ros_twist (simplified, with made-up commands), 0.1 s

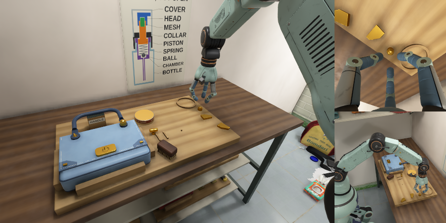R 537 -179 93, 0 0 -100, 98 19 0, 36, tips 0 -26 146, 23 13 147, -22 13 147. Base. Camera 12 278 462, 73 -40 -56, -45 -89 4

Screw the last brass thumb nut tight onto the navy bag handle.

twist: {linear: {x: -0.004, y: 0.006, z: -0.050}, angular: {x: 0.00, y: 0.00, z: 0.00}}
gripper: {position: 0.036}
thumb: {thumb_x: 0.000, thumb_y: 0.000, thumb_z: 0.000}
index: {index_x: 0.000, index_y: 0.000, index_z: 0.000}
middle: {middle_x: 0.000, middle_y: 0.000, middle_z: 0.000}
cmd_vel: {linear: {x: 0.000, y: 0.000}, angular: {z: 0.00}}
